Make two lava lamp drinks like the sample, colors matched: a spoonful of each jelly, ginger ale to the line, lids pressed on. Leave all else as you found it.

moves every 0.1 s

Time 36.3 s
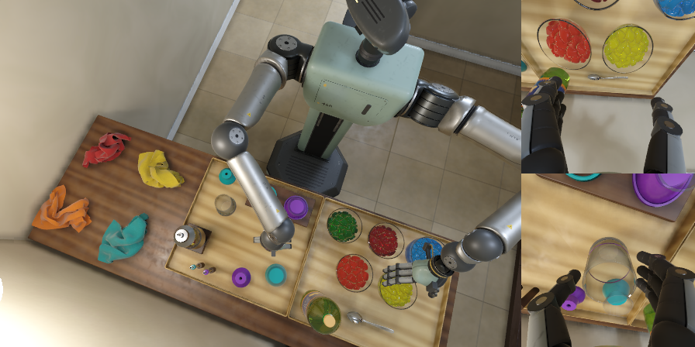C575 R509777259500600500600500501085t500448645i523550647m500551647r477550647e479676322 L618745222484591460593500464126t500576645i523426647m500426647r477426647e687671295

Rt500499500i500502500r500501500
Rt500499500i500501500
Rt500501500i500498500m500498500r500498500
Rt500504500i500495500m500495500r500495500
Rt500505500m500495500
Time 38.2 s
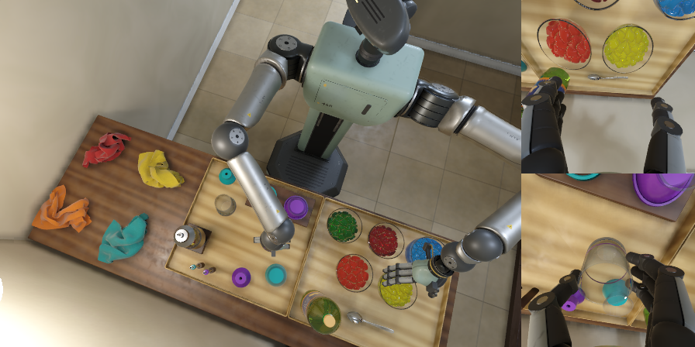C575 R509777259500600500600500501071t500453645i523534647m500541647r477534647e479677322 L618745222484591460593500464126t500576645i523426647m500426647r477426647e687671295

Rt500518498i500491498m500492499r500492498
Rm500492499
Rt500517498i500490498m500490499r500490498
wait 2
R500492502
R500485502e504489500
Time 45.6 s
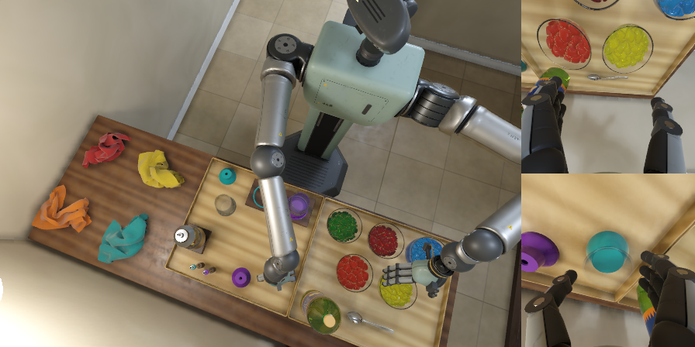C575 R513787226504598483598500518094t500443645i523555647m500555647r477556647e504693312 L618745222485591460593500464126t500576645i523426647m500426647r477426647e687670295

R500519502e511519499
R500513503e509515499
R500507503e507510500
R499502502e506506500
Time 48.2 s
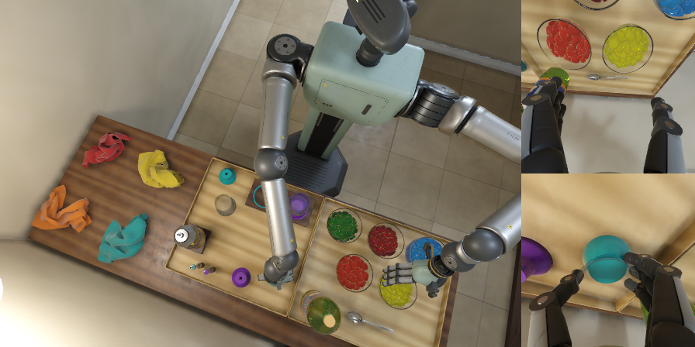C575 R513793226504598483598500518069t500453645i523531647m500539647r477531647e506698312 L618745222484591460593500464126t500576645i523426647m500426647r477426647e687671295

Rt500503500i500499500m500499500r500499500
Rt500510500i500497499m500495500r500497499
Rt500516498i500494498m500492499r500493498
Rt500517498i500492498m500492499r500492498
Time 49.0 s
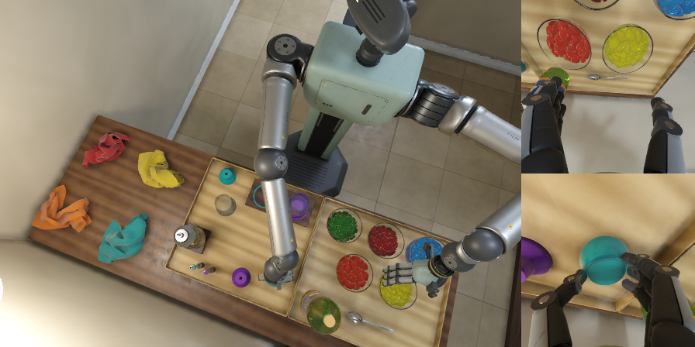C575 R513793226504598483598500518058t500460644i523528646m500536646r477528646e506698312 L618745222484591460593500464126t500576645i523426647m500426647r477426647e687671295

Rm500490499
hold
R499498504
hold
hold
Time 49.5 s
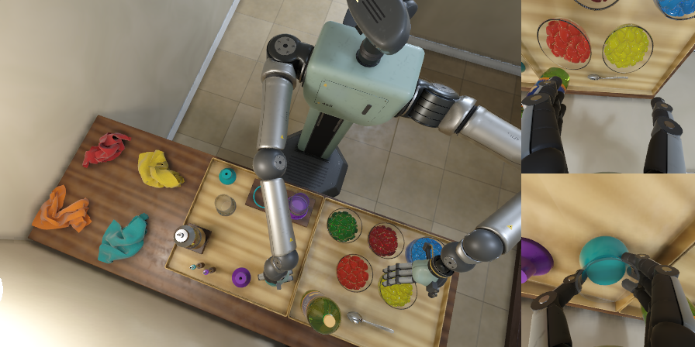C575 R513793226504598483598500518058t500460644i523528647m500536647r477528646e506697312 L617745222485591461593500464126t500576645i523426647m500426647r477426647e687671295

R499499503
hold
R500498503
R500493503
R499487504
R498480507
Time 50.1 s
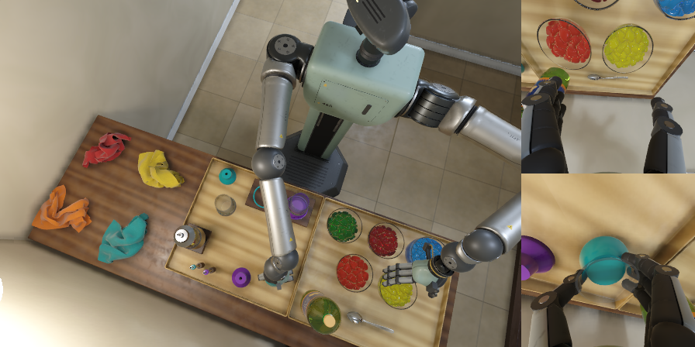C575 R513790226503598483598500518058t500460644i523528647m500536647r477528646e504695312 L618745222484591461593500464126t500576645i523426647m500426647r477426647e687671295

R497475513
R495480527501500500500
R493487541e449483515
R491492550
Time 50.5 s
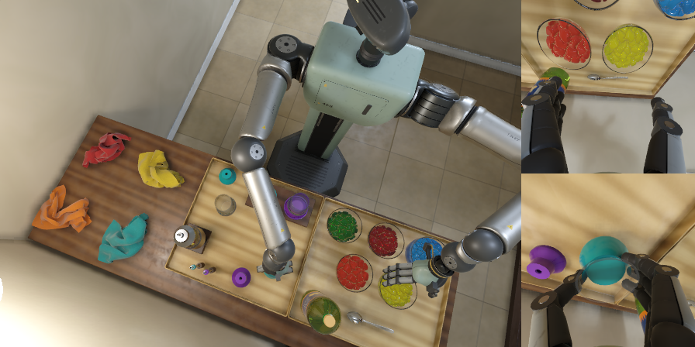C575 R512783237503598483598500518058t500460644i523528647m500536647r477528646e487686317 L618745222484591461593500464126t500576645i523426647m500426647r477426647e687671295

R491494555
R492496557
R492497558
R492497557500499500500e463493527
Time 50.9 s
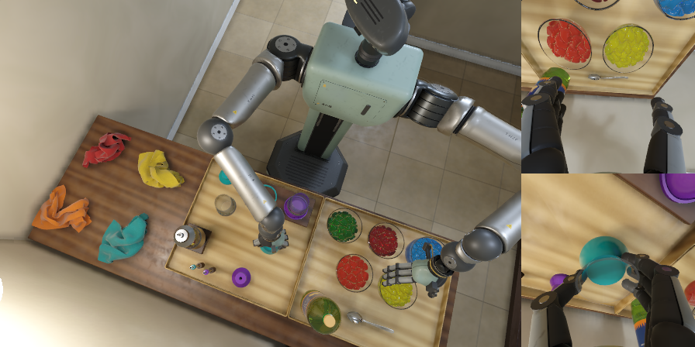C575 R508781260503598483598500518058t500460644i523528647m500536647r477528646e466682329 L617745222484591460593500464126t500576645i523426647m500426647r477426647e687671295

R492497556e467494527
R491497557e470495528
R491497557e472497529
R491497557e475498529
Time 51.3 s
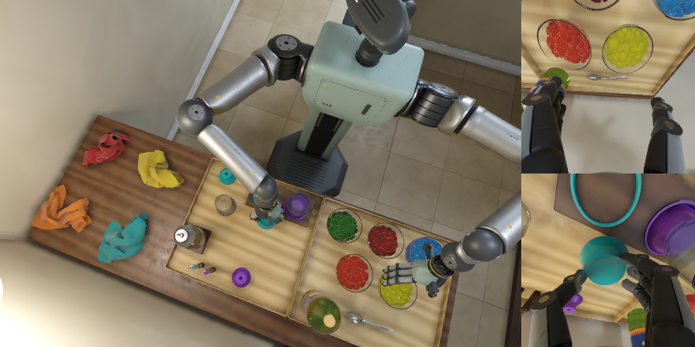C575 R505780284503598482598500519058t500460644i523528647m500536647r477528646e452679342 L618745222484591461593500464126t500576645i523426647m500426647r477426647e687671295

R491497555e476499530
R492502547e480502526
R494507536
R497511521
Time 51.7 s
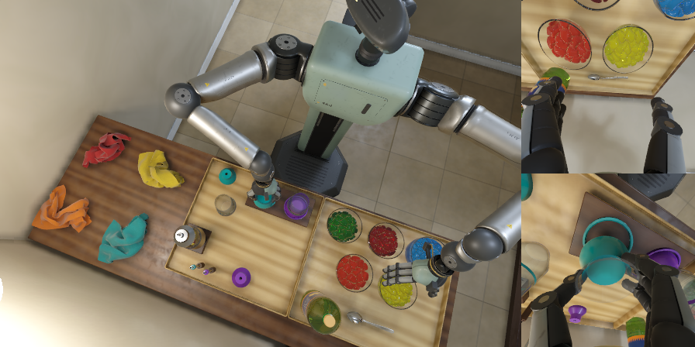C575 R503780303503598482598500519058t500460644i523528647m500536647r477528646e444680354 L617745222484591460593500464126t500576645i523426647m500426647r477426647e687671295

R499510508
R500506502
hold
hold
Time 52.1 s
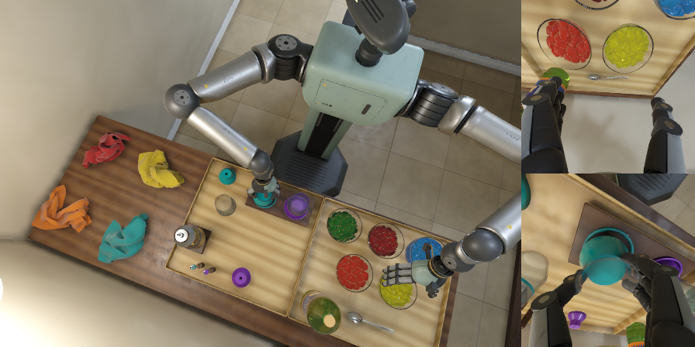C575 R502784306503598483598500519058t500460644i523528647m500536647r477528646e443682354 L617745222485591461593500464126t500576645i523426647m500426647r477426647e687671295

hold
hold
hold
R500500500
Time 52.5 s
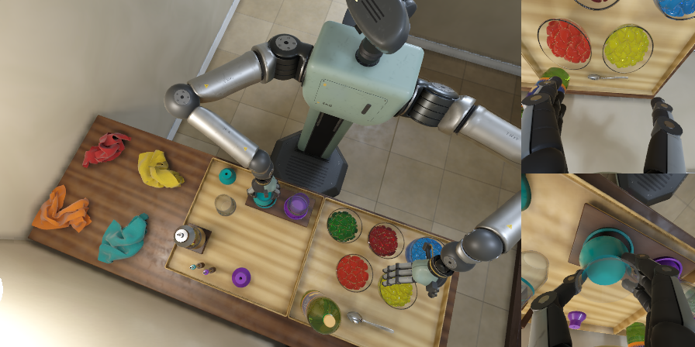C575 R502784306503598483598500519058t500460644i523528647m500536647r477528646e443682354 L617745222485591460593500464126t500576645i523426647m500426647r477426647e687671295

R500500499
R500499500
hold
hold
R500501502501500498500
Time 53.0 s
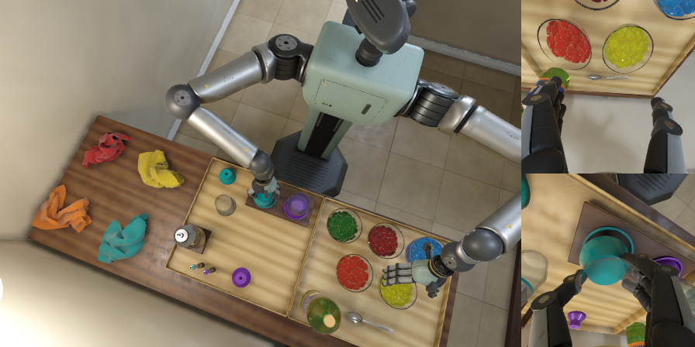C575 R502784306503598483598500519058t500460644i523528647m500536647r477528646e443682354 L617745222485591460593500464126t500576645i523426647m500426647r477426647e687671295

R500504501502500496500
R500507501503500494500
R501509502503500494500
R500509502502501496500
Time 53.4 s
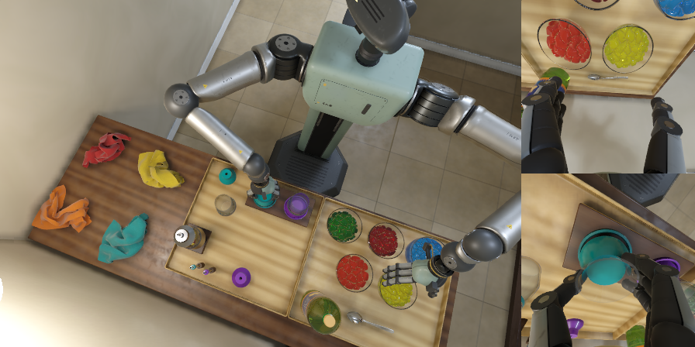C575 R503787306511599487598492519058t500460644i523528647m500536647r477528646e442685356 L617745222485591460593500464126t500576645i523426647m500426647r477426647e687671295

R500508501
R500506501
R500504501
hold
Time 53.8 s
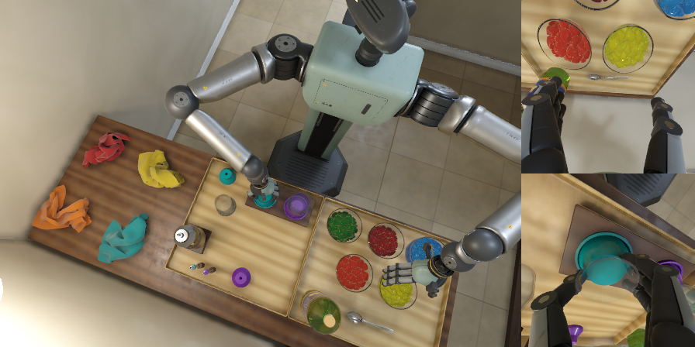C575 R503790306512598487598490518058t500460644i523528647m500536647r477528646e442687356 L617745222485591460593500464126t500576645i523426647m500426647r477426647e687671295

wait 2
R500501502t500511499i500492498m500492498r500493499
Rt500504500i500497500m500497500r500498500
Rt500499500i500501500m500501500r500501500
hold
Rt500499500i500501500m500501500r500501500
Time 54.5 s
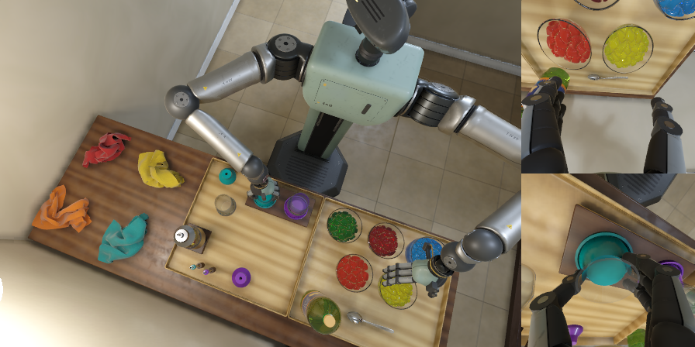C575 R503790306512598487598491518061t500458644i523530647m500537647r477529646e442687356 L617745222485591460593500464126t500576645i523426647m500426647r477426647e687671295

Ri500501500m500501500r500501500
R500500501t500497500i500503500m500503500r500503500
Rt500493500i500509500m500506500r500510500
Rt500489501i500518500m500509500r500516500
Rt500488501i500518500m500511500r500517500
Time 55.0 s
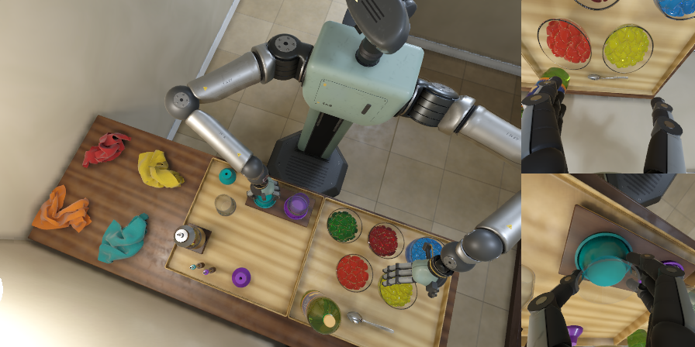C575 R503791306512598487598490518072t500452644i523538647m500542647r477538647e442687356 L617745222485591460593500464126t500576645i523426647m500426647r477426647e687671295

Rt500489501i500515500m500512500r500515500
Rt500491500i500510500m500510500r500511500
Rt500495500m500506500r500507500
Rt500498500
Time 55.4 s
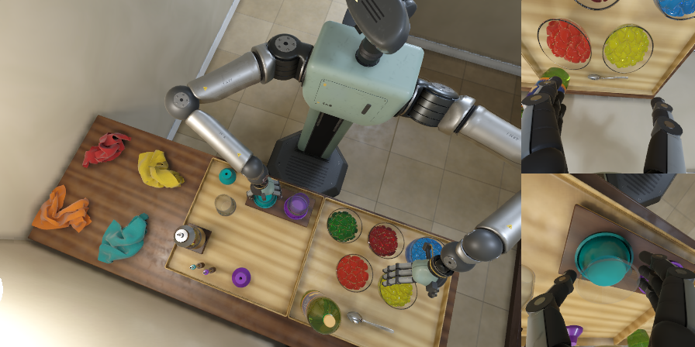C575 R503791306512598487598490518096t500441645i523554647m500555647r477554647e442687356 L617745222485591460593500464126t500576645i523426647m500426647r477426647e687671295

Rt500501500
Rt500502500
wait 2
R500491502
R499481501
R494467500500499500500e499479507
